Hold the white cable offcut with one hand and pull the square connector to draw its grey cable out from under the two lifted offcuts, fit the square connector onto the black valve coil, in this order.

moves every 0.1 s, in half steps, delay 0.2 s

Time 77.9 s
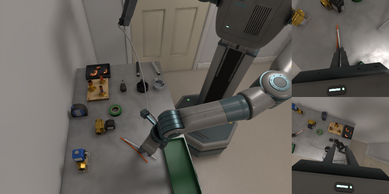C550 R478597433467594497471493595039e478541517 L498682326466593509551511585005e602606346

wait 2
R507498489500494500500 L504498502
R514498473500486500500
R524498446500472500500
R532498420498460500500 L504498500502500500513
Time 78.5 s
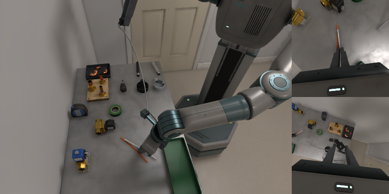C550 R478597433467594497471493595039e478541517 L498682326466593509551511585005e602606346

R539498393496448498500e498476430 L506488500
R540500377496442498500e498476422 L508474501
R536506370494440498500 L512448499
R526514370492442497500 L518428497
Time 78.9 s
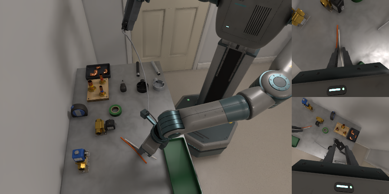C550 R482597422468594490453493588039e477538509 L498682326466593510551510585018e602606346

R512532379488450497500 L518406497
R497554391486458497500 L518392497
R485578411484468497500e479550462 L514394499
R476598428484476497500e478558472 L510404499
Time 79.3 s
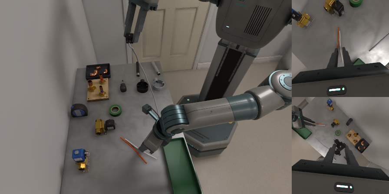C550 R486600401475595479427496569039e477536496 L500672325465593510551510585018e606601341

R475612442484482497500e478566480 L506428502500502500500
R474620450484488497500e477572482 L506450502
R476624452486492497500e480570474
R474624450488494497500e483568467 L506486500
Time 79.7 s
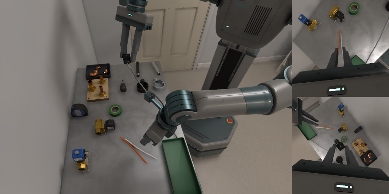C550 R483614387482593468417503556039e473545491 L501656325465593510551510585018e608592338

R470620443e488560449
R465614437
R460604427500502500500
R454594418504504502500
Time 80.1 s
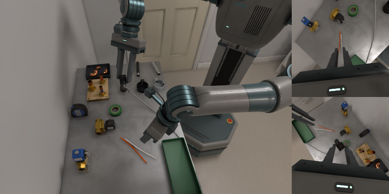C550 R478635378485591462415508552039e470555486 L501653325466593510552510585018e609591337

R451584414510508505500
R451574414514510505500
R456562424514510505500
R467550439512508505500
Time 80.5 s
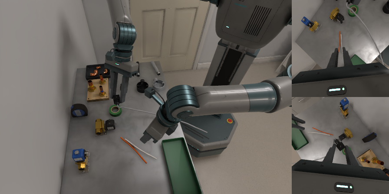C550 R471651366485592464416507553039e471563471 L501653325466593510552510585018e609591337

R479538462
R487528481
R494518494
R500510500500502502500
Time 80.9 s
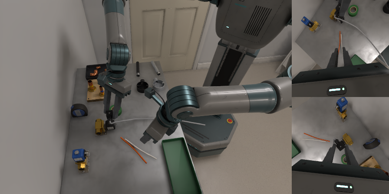C550 R465661354481594471418501557039e475568455 L501653325466593510552510585018e609591337

R502504500
hold
hold
hold
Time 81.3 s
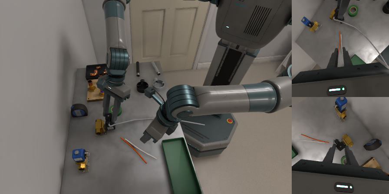C550 R464664354480594472419500558039e475570453 L501653325466593510552510585018e609591337

hold
R502500502
R500502502
R498506502
R498508502e503508488
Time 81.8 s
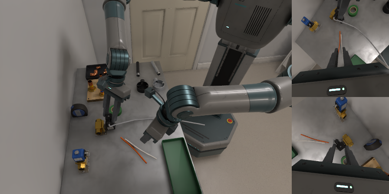C550 R464664353480594472419500558039e475570453 L501653325466593510552510585018e609591337

R500510502e503508488
R502510500e505504486
R504510502e503512488
R504510500e503514490
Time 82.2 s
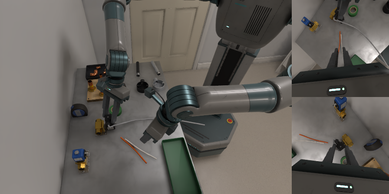C550 R463666354480594472419500558039e475570452 L501653325466593510552510585018e609590337

R504510502e503512490
R502512502
R502516502
R502518502
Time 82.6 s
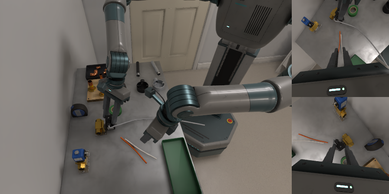C550 R463667354480594472419500558039e475571452 L502653325466593510552510585018e609590337

R502520502
R502522502502500500500
R502526502
R502530502
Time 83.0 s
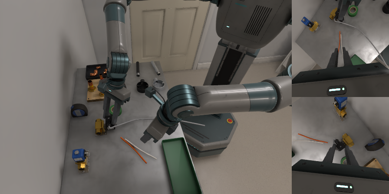C550 R463668354480593471419500558039e475571452 L502653326466593510552510585018e608591337

R502532502
R502536502
R502538502
R502536502
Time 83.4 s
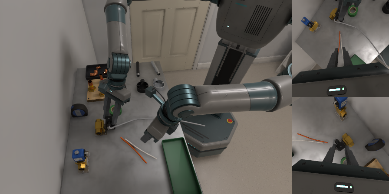C550 R463669354479593471419500558039e476572452 L502653326466593510552510585018e608591337

R502542502
R500500500502500500500
R502500500502500498500
hold
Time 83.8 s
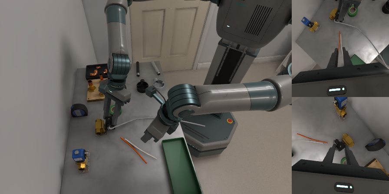C550 R463669354478593470419500558039e476573451 L502653326465593510552510585018e608591337

hold
hold
hold
R502496502502500498500
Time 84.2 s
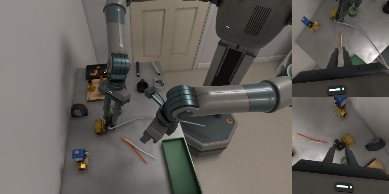C550 R463669354479593471419500558039e475572452 L501653325466593510552510585018e608591337

R502490502
hold
hold
hold
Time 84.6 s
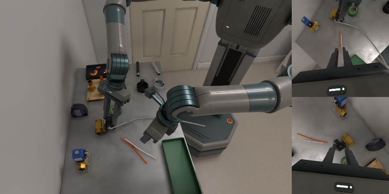C550 R463669354480594472418500558039e475572452 L501653325466593510552510585018e609591337

R504496502
hold
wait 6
R504496502500500500522
hold
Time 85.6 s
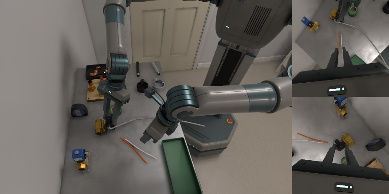C550 R463669354480594472418500558039e475572452 L501653325466593510552510585018e609590337

R502492502
hold
R502494500
hold
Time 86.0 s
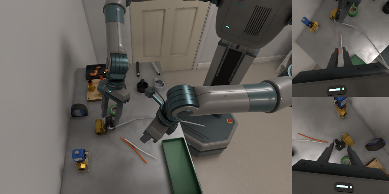C550 R463669354481594472418501558061e475572452 L501653325466593510552510585018e609590337

R504496500
R506484502500500502500
R507468507
R509446511
R511428513
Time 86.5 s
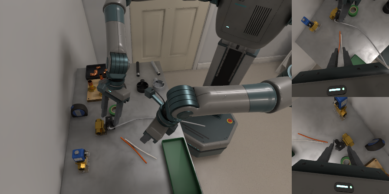C550 R463668354480594472418500558061e475572452 L501653325466593510552510585018e609591337

R513410515
R515392515
R517380517
R517374519e504438524
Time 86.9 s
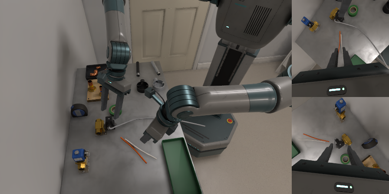C550 R465656356480594472419500558061e475566455 L501653325466593510552510585018e609591337

R517388517e507444517
R513410513e507456511
R509444509 L504498500
R506470504
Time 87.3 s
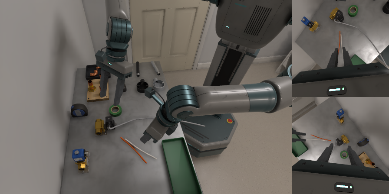C550 R467637358480594471418500558061e475556461 L501653325466593510552510585018e609591337

hold
hold
hold
hold
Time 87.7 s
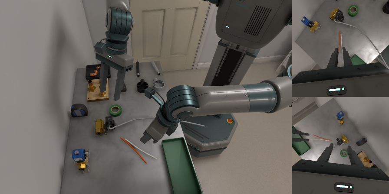C550 R467632359480594472418500558061e475553462 L501653325466593510552510585018e609591337

hold
hold
hold
hold
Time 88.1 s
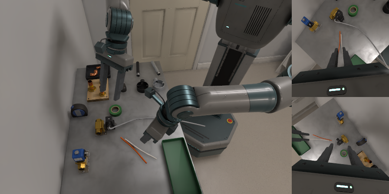C550 R467632359480594472418500558061e475552462 L502653325466593510552510585018e609591337

hold
hold
hold
hold
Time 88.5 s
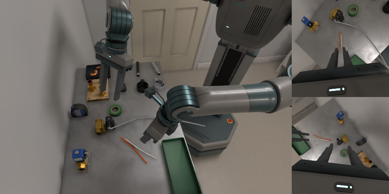C550 R467632359480594472418500558061e475552462 L501653325466593510552510585018e609591337

done
